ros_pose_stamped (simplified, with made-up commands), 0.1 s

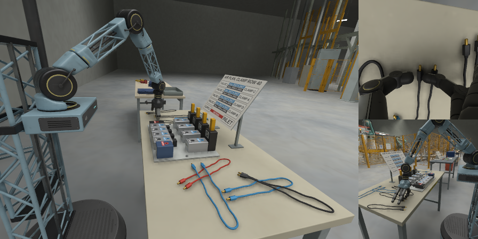R 581 465 867, 0 17 -99, 2 99 17, 17, tips 0 -22 158, 30 125 157, 0 19 160, -30 125 157. Base. Camera 377 -852 1309, 27 91 -32, 96 -27 5
pose: {position: {x: 0.5809, y: 0.4653, z: 0.8672}, orientation: {x: 0.012, y: 0.996, z: 0.085, w: 0.001}}
gripper: {position: 0.0173}
thumb: {thumb_x: 0.0000, thumb_y: -0.0216, thumb_z: 0.1577}
index: {index_x: 0.0303, index_y: 0.1248, index_z: 0.1567}
middle: {middle_x: 0.0000, middle_y: 0.0190, middle_z: 0.1597}
ring: {ring_x: -0.0303, ring_y: 0.1248, ring_z: 0.1567}
base: {forward: 0.0000, left: 0.0000, turn_left: 0.000}

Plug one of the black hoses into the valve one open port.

pose: {position: {x: 0.5807, y: 0.4630, z: 0.8670}, orientation: {x: 0.011, y: 0.996, z: 0.086, w: 0.000}}
gripper: {position: 0.0176}
thumb: {thumb_x: 0.0000, thumb_y: -0.0220, thumb_z: 0.1578}
index: {index_x: 0.0303, index_y: 0.1243, index_z: 0.1564}
middle: {middle_x: 0.0000, middle_y: 0.0193, middle_z: 0.1599}
ring: {ring_x: -0.0303, ring_y: 0.1243, ring_z: 0.1564}
base: {forward: 0.0001, left: 0.0000, turn_left: 0.000}
